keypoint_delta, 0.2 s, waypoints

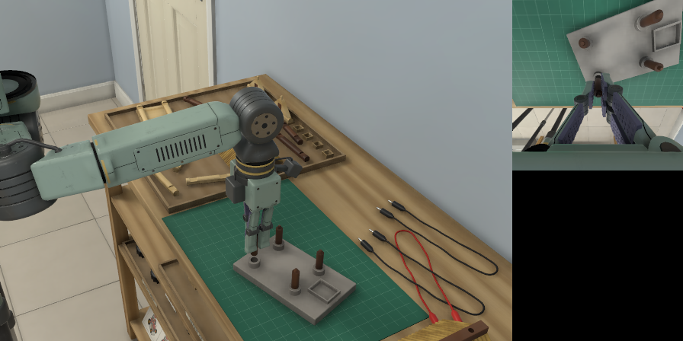R 5 700 820, 0 100 0, 47 0 -88, 10. Base. Camera 779, 1 56 83, 100 -1 0

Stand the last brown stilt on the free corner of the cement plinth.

R500502500505500491496500508 B499500500
